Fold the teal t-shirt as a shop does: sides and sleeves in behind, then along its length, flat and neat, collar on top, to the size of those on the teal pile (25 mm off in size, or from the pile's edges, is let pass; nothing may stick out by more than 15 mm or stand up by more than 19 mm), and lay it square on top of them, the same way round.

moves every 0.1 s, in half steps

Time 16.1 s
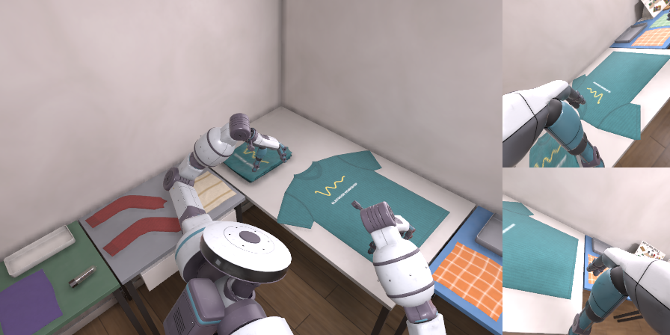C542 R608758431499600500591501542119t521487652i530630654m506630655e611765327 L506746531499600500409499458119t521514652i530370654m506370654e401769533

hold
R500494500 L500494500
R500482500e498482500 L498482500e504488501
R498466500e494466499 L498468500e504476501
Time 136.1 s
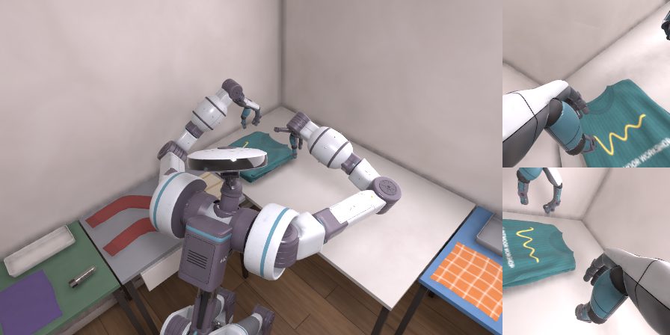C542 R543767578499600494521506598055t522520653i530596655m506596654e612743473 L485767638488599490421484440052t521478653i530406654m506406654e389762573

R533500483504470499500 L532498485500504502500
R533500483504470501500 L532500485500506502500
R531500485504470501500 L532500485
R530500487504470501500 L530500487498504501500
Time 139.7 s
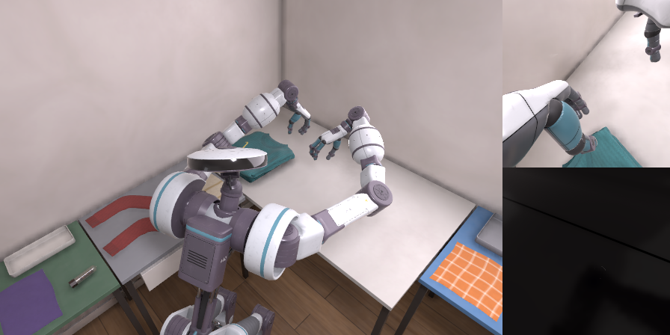C542 R573771570468594491409467474056t522520653i530596655m506596654e605751480 L547771622471595489411469466052t521478653i530406654m506406654e445752575

R502502500498486500500 L515504499500502500500
R500500502498490500500e495478513 L511502499500502500500
hold
hold
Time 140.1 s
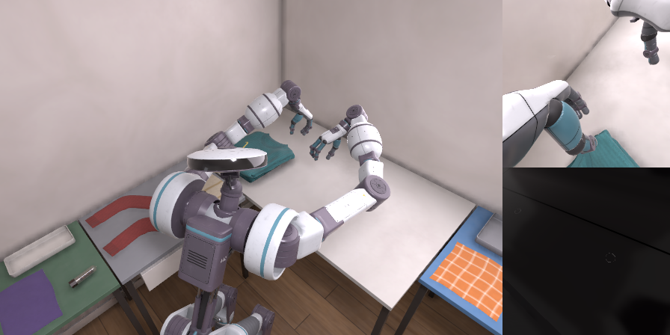C542 R573771570468594488412466468056t522520653i530596655m506596654e604748483 L549772622471595489411469467052t521478653i530406654m506406654e448752575

R500502500500500500500
hold
B501499501
B506496509
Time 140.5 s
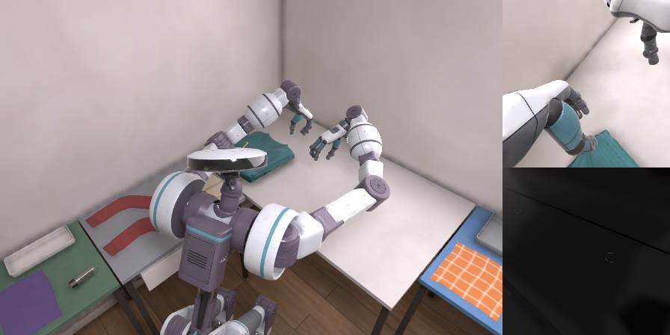C542 R573771570468594488412466468056t522520653i530596655m506596654e604748483 L549772622471595489411469467052t521478653i530406654m506406654e447752575

R502500500 B515491524
B526486541
R502506507 B537481555
L502508509 B544477565
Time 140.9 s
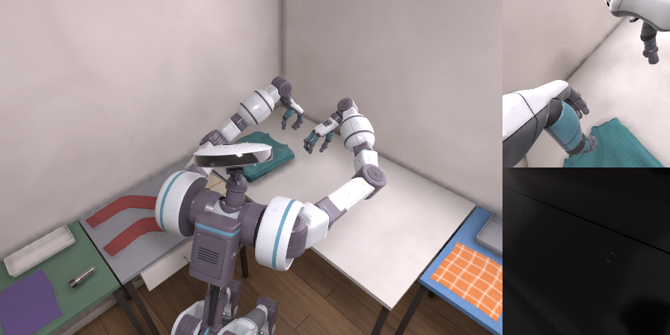C542 R566771587470594485415466459056t522520653i530596655m506596654e606748505 L536771637472595487415469458052t521478653i530406654m506406654e440752579

B547475570
B546476570
B543478565
B537481555
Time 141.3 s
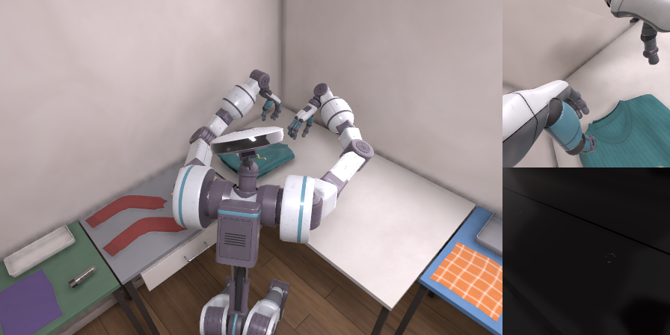C542 R547772620473594479426466443056t522520653i530596655m506596654e603748546 L508772663476595481425469442052t521478653i530406654m506406654e425752587

B528485542
B517491526
hold
hold
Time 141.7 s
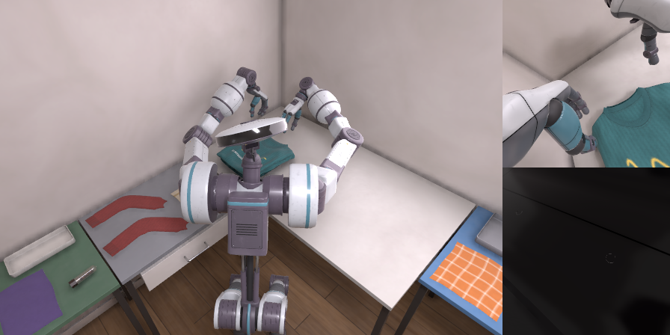C542 R537772634475594476431466437056t522520653i530596655m506596654e599748564 L495773673478595478430469436052t521478653i530406654m506406654e419752589

hold
hold
hold
hold
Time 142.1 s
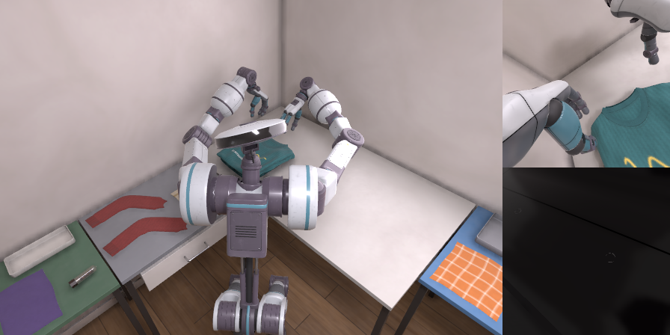C542 R537771632475594477430466437056t522520653i530596655m506596654e599748563 L495772671477595479430469436052t521478653i530406654m506406654e419752589

hold
hold
hold
hold
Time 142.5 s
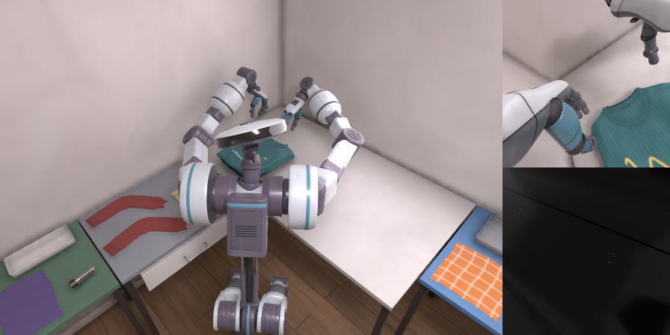C542 R537771632475594477430466437056t522520653i530596655m506596654e599748564 L495772671477595479430469436052t521478653i530406654m506406654e419752589

hold
Re506486500
Re513468497
Re515454498
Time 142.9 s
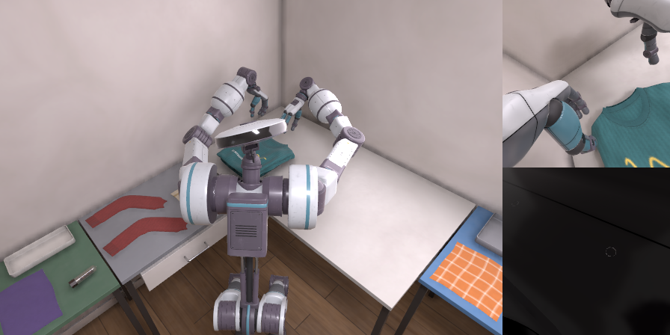C542 R537772632475594477431466437056t522520653i530596655m506596654e600745563 L495772671477595479430469436052t521478653i530406654m506406654e419752589

Re513452499
R502500500e513450497
Re511452497
R502500500e509452496
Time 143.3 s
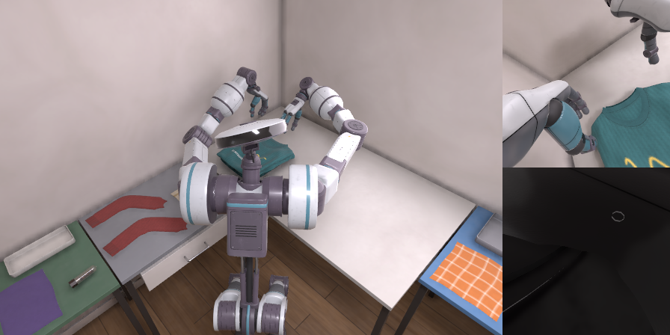C542 R537772632475594477430466437056t522520653i530596655m506596654e602734563 L495772671477595479430469436052t521478653i530406654m506406654e419752589

Re504450499
Re502452499
R502498500e500452498
Re495452503
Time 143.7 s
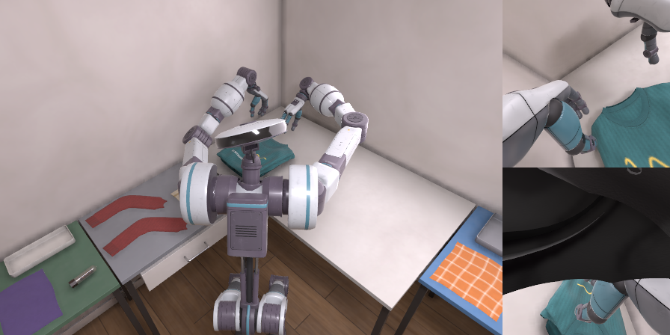C542 R537771632475594477431466437056t522520653i530596655m506596654e603724563 L495772671477595479430469436052t521478653i530406654m506406654e419752589

Re494450500
Re494460500
hold
hold
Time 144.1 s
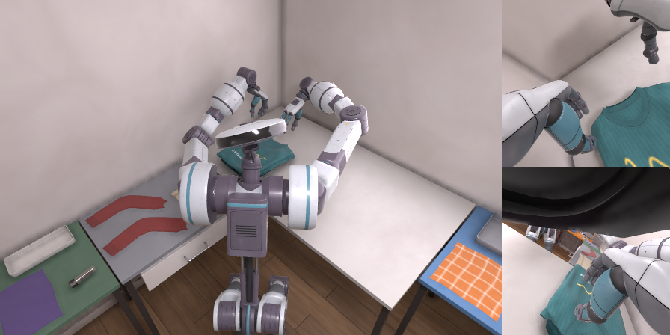C542 R537771632475594477431466437056t522520653i530596655m506596654e602717563 L495772671477595479430469436052t521478653i530406654m506406654e419752589

hold
R502500500
hold
R500502500 L500500500
R502504500 L503504503500500502500
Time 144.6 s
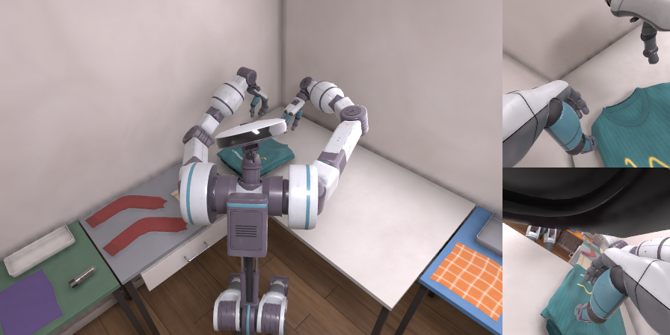C542 R537771632475594477431466437056t522520653i530596655m506596654e602717563 L495772671477595479430469436052t521478653i530406654m506406654e419752589

R504508501498500501500e502522499 L507508504497500503500
R505514503497500503500e499530504 L511512507497500503500
R507520504497500505500e500532502 L512516509497500503500
R507522506497500505500e495524505 L514520510495502505500
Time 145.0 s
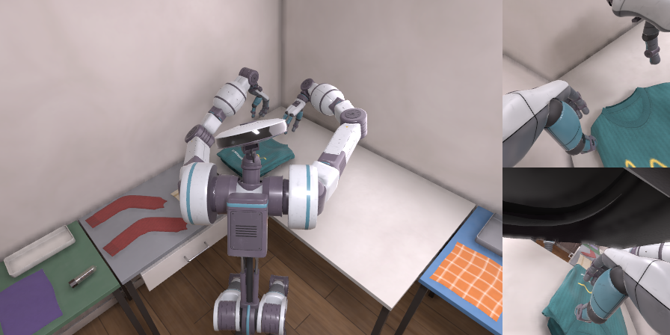C542 R538774633473593475431463437056t522520653i530596655m506596654e602722564 L497774673475594477431466436052t521478653i530406654m506406654e422751589

R509526504495502505500 L514524510494502507500
R509530504495502505500 L518528511494500509500
R509534504494500507500e490542508 L518534511494500509500
R509532506494500507500e488548507 L517534513494500507500
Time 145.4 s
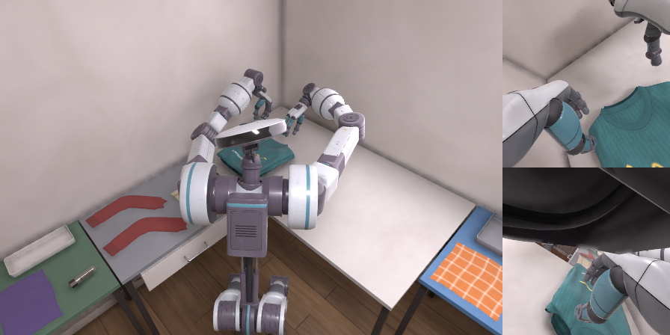C542 R540780634469591472433458439056t522520653i530596655m506596654e600728565 L500780674470591472432459439052t521478653i530406654m506406654e431748590

R507536506494500507500 L516536512494500507500
R505536503494500507500 L514536512494502509500
R503534503494500507500 L512536509494502509500
R503534503495500505500 L512536509496500507500
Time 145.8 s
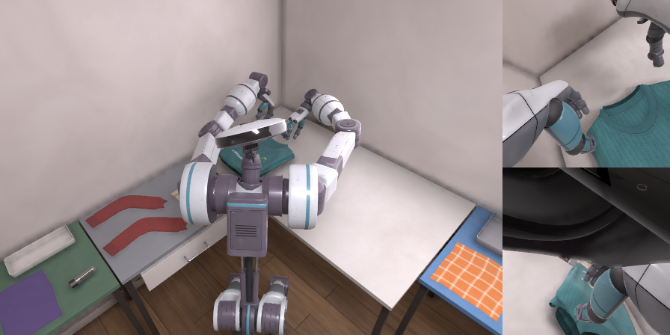C542 R541787635464588468435452441056t522520653i530596655m506596654e597736566 L502787677465588468434452442052t521478653i530406654m506406654e440746590

R502534500495500505500 L510536509497500505500
R500532500495500505500 L508534508497500505500
R500526502495500503500 L505528505497500505500
R500522500497500503500 L505524503497500505500
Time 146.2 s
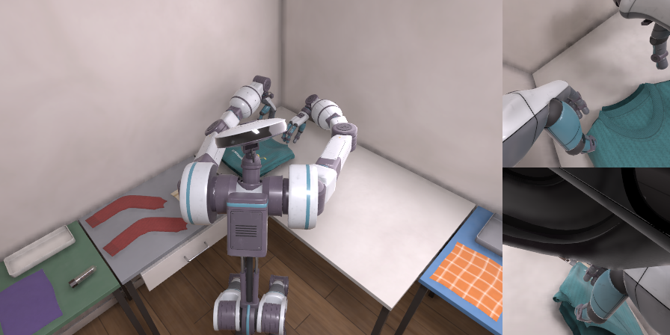C542 R541793635461585464437447443056t522520653i530596655m506596654e594742567 L504794678461585465437448443052t521478653i530406654m506406654e448745590

R502518500 L503520503
R502514500498500501500 L503514503500500502500
R500508500e494516500 L500508502
R498504500
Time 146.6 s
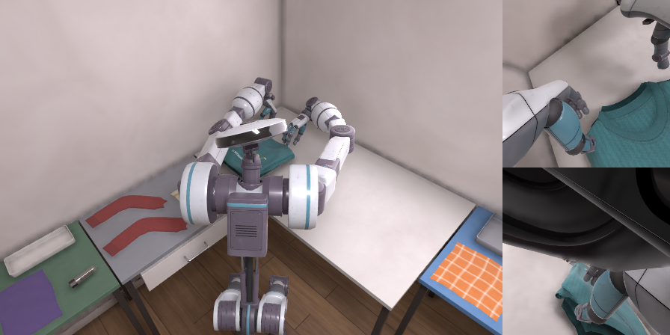C542 R541796635459584463437445444056t522520653i530596655m506596654e592745568 L504798678460584464438446444052t521478653i530406654m506406654e452744589

L500502500
hold
hold
R498502500 L500504500
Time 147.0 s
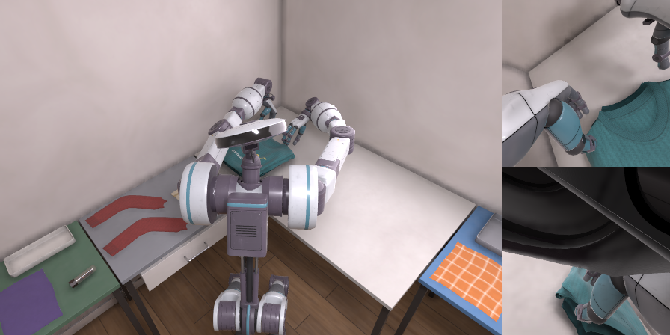C542 R541796635460584463437446444056t522520653i530596655m506596654e592746567 L504798678460584464438446444052t521478653i530406654m506406654e452745589

R496506499 L498508500
R495510497 L497514497
R493514494 L493518494
R494516492 L491524494
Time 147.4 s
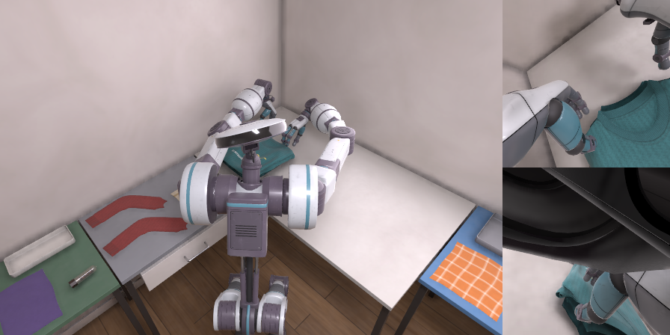C542 R540798634460584463437446444056t522520653i530596655m506596654e593747567 L504800678460584464437446444052t521478653i530406654m506406654e450747589

R492518492 L491526494
R492518492 L494526492
R492518492 L494526492
R494516492 L491526494
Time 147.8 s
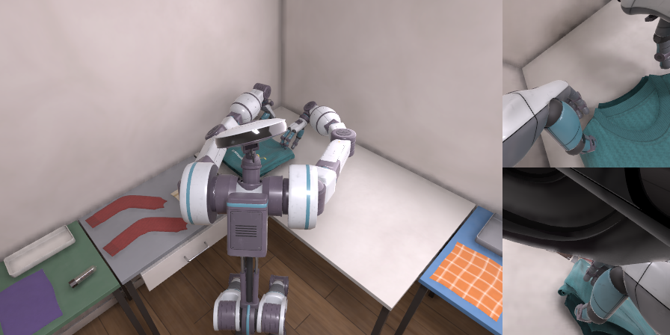C542 R539802632460584463437446444056t522520653i530596655m506596654e594749566 L502805676460584464437446444052t521478653i530406654m506406654e447752589

R493514494 L491522496
R495512497 L495516497
R495512497 L497510497
R495510497 L499506498
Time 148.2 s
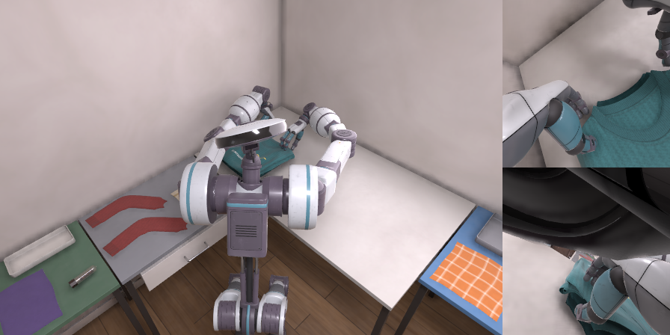C542 R538804632460584464437446444055t522520653i530596655m506596654e594750566 L501809675460584464437446444051t521478653i529406654m506406654e445754588

Rt499499500
L498506500498500501500
Li501499501
R499508498
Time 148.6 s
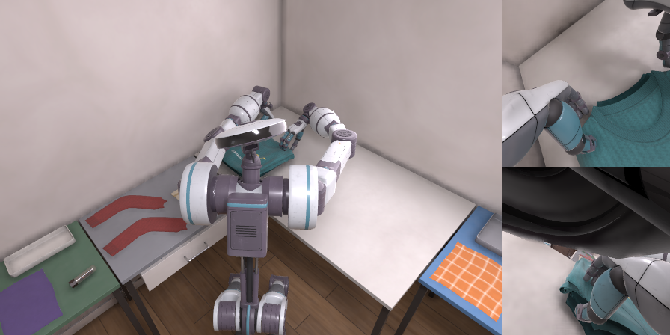C542 R538804631460584464437446444055t522521653i530596655m506596654e594750566 L501809675460584464437446444051t521478653i529406654m506406654e445754588

Rt499498501
hold
Ri500497500m500497500 Lt500496500i500503500m500503500
Rt500498500i500495500m500495500 Lt500494500i500506500m500505500
Rt500498500i500495500 Lm500505500
